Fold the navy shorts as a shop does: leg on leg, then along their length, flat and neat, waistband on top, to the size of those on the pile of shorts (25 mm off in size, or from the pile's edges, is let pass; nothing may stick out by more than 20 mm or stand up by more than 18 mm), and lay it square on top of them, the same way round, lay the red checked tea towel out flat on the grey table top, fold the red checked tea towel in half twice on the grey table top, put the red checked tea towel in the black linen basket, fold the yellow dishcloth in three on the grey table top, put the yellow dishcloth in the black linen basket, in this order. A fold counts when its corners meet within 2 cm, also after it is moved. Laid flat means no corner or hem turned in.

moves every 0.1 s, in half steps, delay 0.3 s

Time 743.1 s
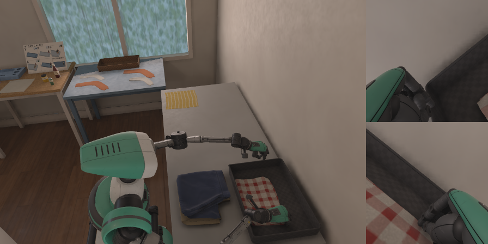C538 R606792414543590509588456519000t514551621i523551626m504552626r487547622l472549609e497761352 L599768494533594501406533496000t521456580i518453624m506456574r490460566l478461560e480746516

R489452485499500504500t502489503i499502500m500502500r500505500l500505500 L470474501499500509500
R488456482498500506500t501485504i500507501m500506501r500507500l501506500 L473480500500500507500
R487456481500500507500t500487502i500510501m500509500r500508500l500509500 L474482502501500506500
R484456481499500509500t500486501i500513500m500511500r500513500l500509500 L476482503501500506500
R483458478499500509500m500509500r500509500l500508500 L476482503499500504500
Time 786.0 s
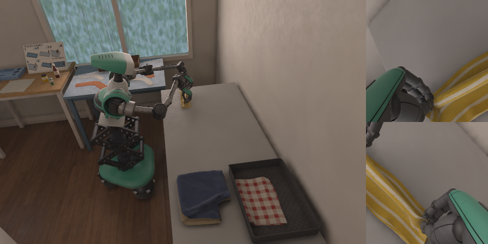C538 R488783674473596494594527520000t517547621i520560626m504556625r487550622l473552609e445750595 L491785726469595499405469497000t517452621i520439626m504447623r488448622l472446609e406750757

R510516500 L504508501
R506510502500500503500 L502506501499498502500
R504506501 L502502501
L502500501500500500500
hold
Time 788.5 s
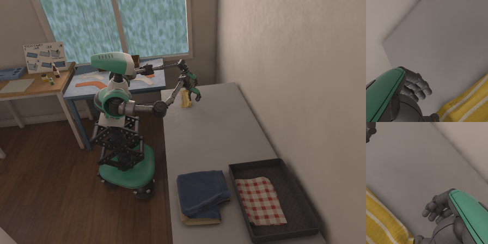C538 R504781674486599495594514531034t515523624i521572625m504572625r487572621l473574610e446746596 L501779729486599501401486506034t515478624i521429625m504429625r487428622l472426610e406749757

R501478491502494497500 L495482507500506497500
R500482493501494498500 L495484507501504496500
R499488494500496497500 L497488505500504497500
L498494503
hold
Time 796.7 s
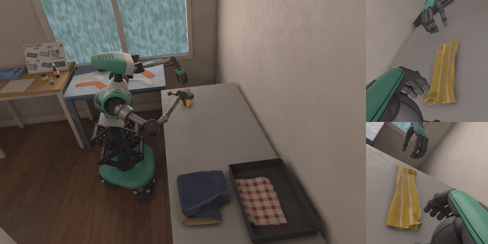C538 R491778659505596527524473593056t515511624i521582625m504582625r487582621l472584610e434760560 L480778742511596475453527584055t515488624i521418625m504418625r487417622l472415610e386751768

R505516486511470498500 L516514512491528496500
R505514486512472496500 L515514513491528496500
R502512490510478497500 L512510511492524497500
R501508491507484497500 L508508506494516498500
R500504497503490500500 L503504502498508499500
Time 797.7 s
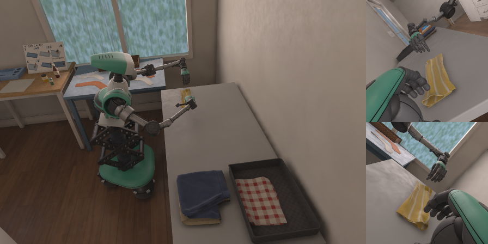C538 R492783655494591542488457590056t515511624i521582625m504582625r487582621l472584610e434765567 L486783746505591458488542590055t515488624i521418625m504418625r487417622l472415610e410749754

L492490470
L490490461e471514521
L491492457
L491494454
L491496454
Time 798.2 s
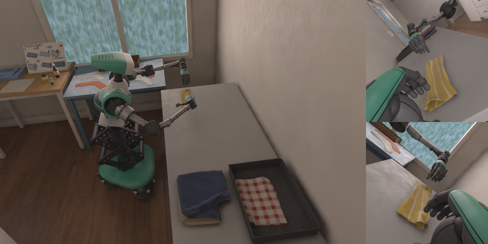C538 R492783655494591542489458590056t515511624i521582625m504582625r487582621l472584610e434765567 L485781742505591459488542590055t515488624i521418625m504418625r487417622l472415610e407752756

L492498453
L492504455498500499500
L496510458
L501520467
L507528476
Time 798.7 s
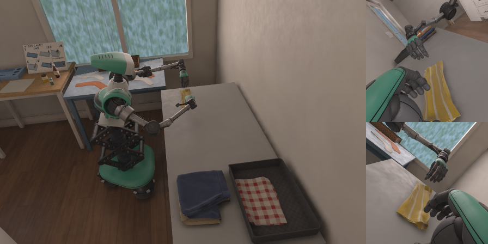C538 R492783655494591542489458590056t515511624i521582625m504582625r487582621l472584610e434765567 L483780729505591459488542590055t515488624i521418625m504418625r487417622l472415610e400756759

L514522488
L518508498
L514500500
hold
hold
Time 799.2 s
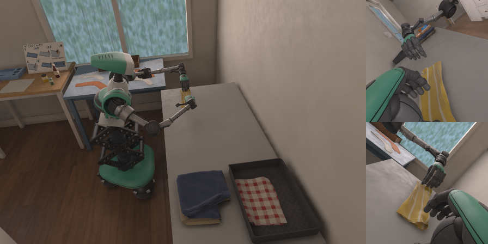C538 R492783655494591542489458590056t515511624i521582625m504582625r487582621l472584610e434765567 L484785723505591458488542590055t515488624i521418625m504418625r487417622l472415610e401759757

hold
L502498501
L504500501
L510500500
L512502501
L512500501
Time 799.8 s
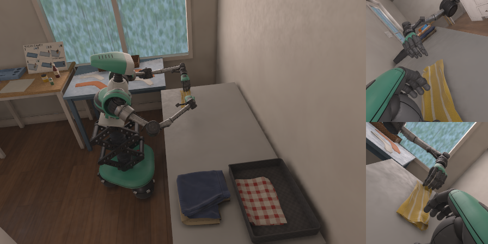C538 R492783655495591542489458590056t515511624i521582625m504582625r487582621l472584610e434765567 L486785723505591458488542590055t515488624i521418625m504418625r487417622l472415610e403758756

L513500502
L513498502
L512498501
L510498500
L509500501
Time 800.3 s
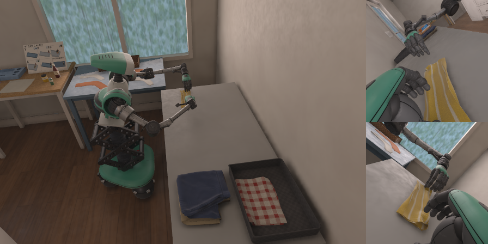C538 R492783655495591542489458590056t515511624i521582625m504582625r487582621l472584610e434765567 L489786723505591458488542590055t515488624i521418625m504418625r487417622l472415610e406757754

hold
hold
hold
hold
hold
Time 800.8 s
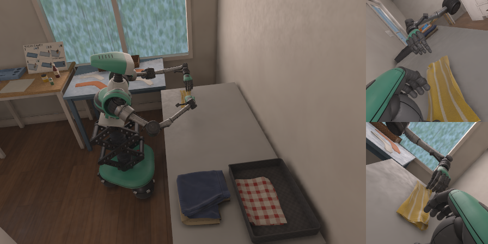C538 R492783655495591542489458590056t515511624i521582625m504582625r487582621l472584610e434765567 L492786723505591458488542590055t515488624i521418625m504418625r487417622l472415610e409756751

L503500500
L506500499
L506502499
L506502502
L506500502
L507498500
L507500500
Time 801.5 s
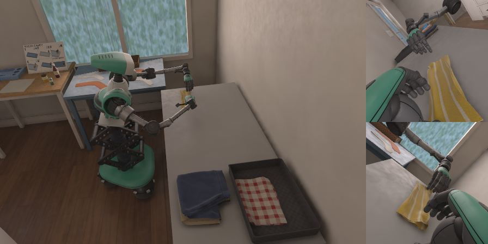C538 R492783655495591542489458590056t515511624i521582625m504582625r487582621l472584610e434765567 L493786723505591458488542590055t515488624i521418625m504418625r487417622l472415610e411756750

L507500500501500498500
hold
hold
hold
L502500501
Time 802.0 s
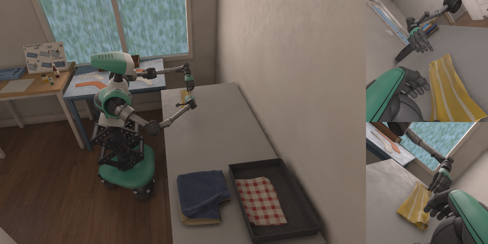C538 R492783655495591542489458590056t514511624i521582625m504582625r487582621l472584610e434765567 L495786723506591458489542590055t515488624i521418625m504418625r487417622l472415610e413755749

L503502502
L503502502
L506500502499500502500
L508500503
L509500501
hold
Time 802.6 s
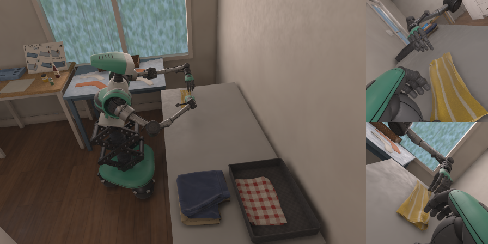C538 R492783655495591542489458590056t515511624i521582625m504582625r487582621l472584610e434765567 L496787724505591458488542590055t515488624i521418625m504418625r487417622l472415610e414754747

L504498501
hold
hold
hold
L503500500
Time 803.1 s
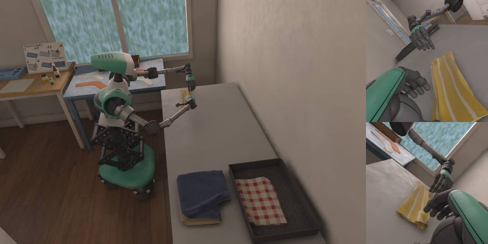C538 R492783655495591542489458590056t515511624i521582625m504582625r487582621l472584610e434765567 L497787724505591458488543590055t515488624i521418625m504418625r487417622l472415610e417752745

L507500500
L508500499
L507498500501502498500
hold
hold
hold
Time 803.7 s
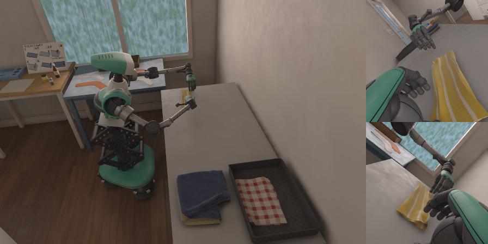C538 R492783655495591542489458590056t515511624i521582625m504582625r487582621l472584610e434765567 L499787724505590458488543590055t515488624i521418625m504418625r487417622l472415610e419750742

L500490503500498500500
L501482506
L498472510
L494466515
L490470525
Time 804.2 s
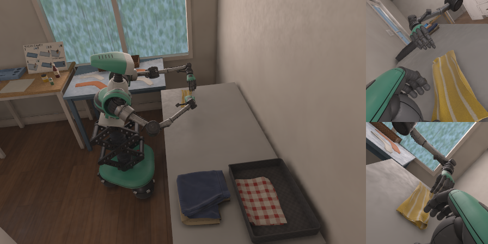C538 R492783655494591542489458590056t515511624i521582625m504582625r487582621l472584610e434765567 L499786724505591458489542590055t515488624i521418625m504418625r487417622l472415610e419750742

L485480531
L482490536
L479496537
L478502538
L479504537
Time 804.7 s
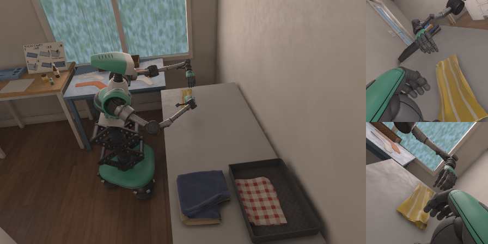C538 R492783655495591542489458590056t515511624i521582625m504582625r487582621l472584610e434765567 L497779731506591458488542590055t515488624i521418625m504418625r487417622l472415610e418747746

L479508537
L480508535
L483508527
L488506521
L493504510
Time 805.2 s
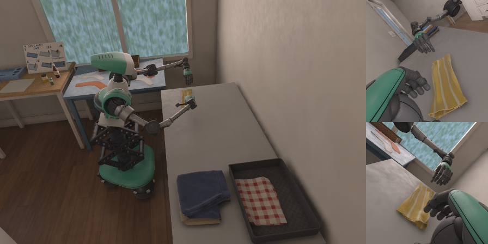C538 R492783655494591542489458590056t515511624i521582625m504582625r487582621l472584610e434765567 L492780740506591458489542590055t515488624i521418625m504418625r487417622l472415610e415747749

hold
hold
hold
hold
hold
hold
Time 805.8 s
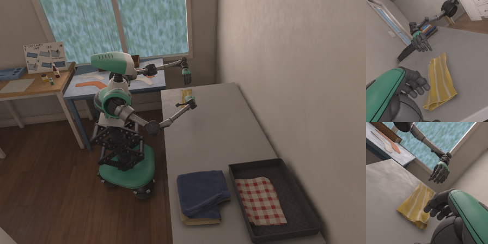C538 R492783655495591542489458590056t515511624i521582625m504582625r487582621l472584610e434765567 L489782744506591458489542590055t515488624i521418625m504418625r487417622l472415610e414747750

L505494489
L513490478
L520490465
L526490457e515490486
L529492452e519488479
L531496453e521490473
R498500499 L529504452
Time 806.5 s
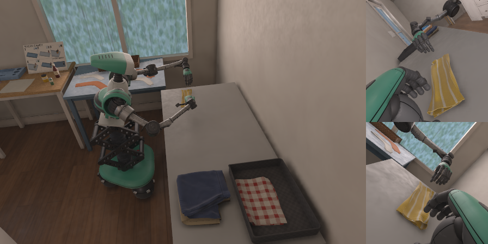C538 R492783655495591542489458590056t515511624i521582625m504582625r487582621l472584610e434765567 L492780739506591458489542590055t515488624i521418625m504418625r487417622l472415610e415747749

L530508455
L523514467
L514516483
L506510495
hold
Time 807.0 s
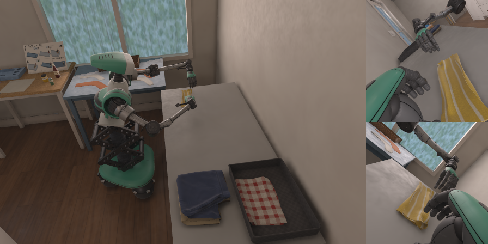C538 R492783654494591542489458590056t515511624i521582625m504582625r487582621l472584610e434765566 L501781726505591458488542590055t515488624i521418625m504418625r487417622l472415610e423743739

hold
hold
hold
L501502498502496501500
L501502498502492501500
L501502498500486500500
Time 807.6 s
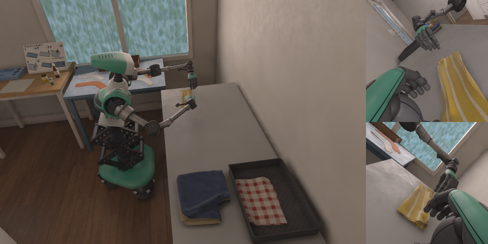C538 R492783654495591542489458590056t515511624i521582625m504582625r487582621l472584610e434765566 L502783725505591458489542590055t515488624i521418625m504418625r487417622l472415610e425742736

L500500497498482499500
L500500497498482499500
L500500497498482499500
L502502497500480500500
L501502498500482500500
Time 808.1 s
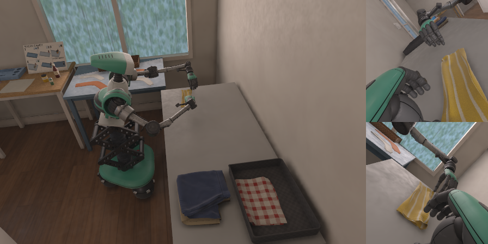C538 R492783655494591542489458590056t515511624i521582625m504582625r487582621l472584610e434765566 L502783725510591460477542588055t515488624i521418625m504418625r487417622l472415610e416751747

L503504500
L503508500498496499500
L504510501
L503512502500500500500
L506510502
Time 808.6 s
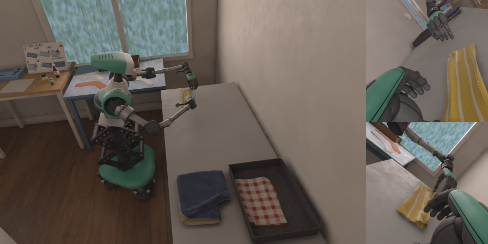C538 R491783655495591542489458590056t515511624i521582625m504582625r487582621l472584610e434765566 L503784724515591461467542585055t515488624i521418625m504418625r487417622l472415610e410755751

L506508502
L506506502
L503504502
hold
hold
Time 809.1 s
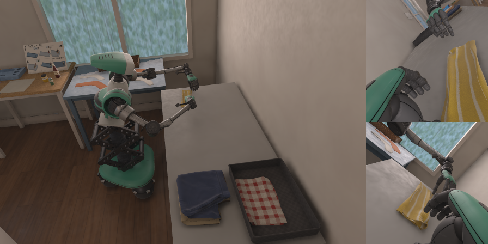C538 R492783654495591542489458590056t515511624i521582625m504582625r487582621l472584610e434765566 L505787725515591461467542584055t515488624i521418625m504418625r487417622l472415610e412755749

L502500501
L503502500
L503504500
Lt500501500
L500504500
hold
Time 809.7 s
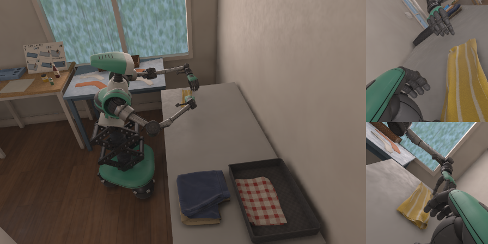C538 R492783654495591542489458590056t515511624i521582625m504582625r487582621l472584610e434765566 L505788725515591461467542585055t515488624i521418625m504418625r487417622l472415610e413755748

hold
L500494500t499502500
L499484502498500499500t499503500
L496470509t499502500
L489464519t500500501
L482474529t500499500
L477488535
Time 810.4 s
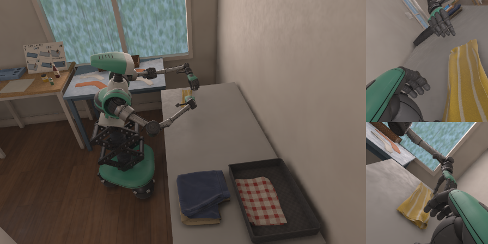C538 R492783654494591542489458590056t515511624i521582625m504582625r487582621l472584610e434765566 L505786726515591461467542584056t515489624i521418625m504418625r487417622l472415610e413754748

L472498539
L469500537
L467498536
L469498534e474496526
L475498529
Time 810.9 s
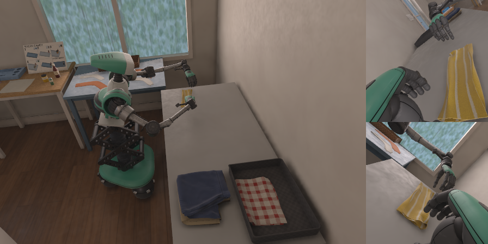C538 R492783655494591542489458590056t515511624i521582625m504582625r487582621l472584610e434765566 L499781735516591461467542584056t515489624i521418625m504418625r487417622l472415610e407754754

L482500519
L491500509
hold
L500498500
hold
